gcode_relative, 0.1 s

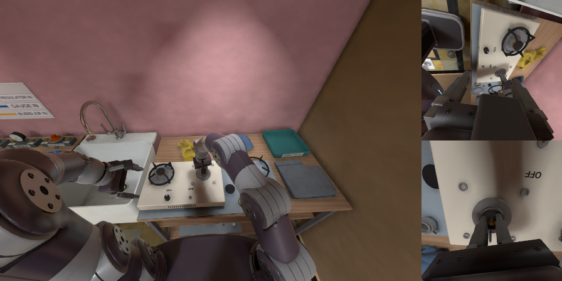R 504 17 110, 1 0 -100, -27 96 -1, 21. L 319 268 331, 30 -32 -90, 95 3 30, 94. Base. Camera 24 -3 824, 72 -4 -69, -5 -100 0

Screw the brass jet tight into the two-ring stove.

T1 G91 G1 X0.0 Y0.0 Z0.0 A-0.2 B0.0 C12.7 S20.7
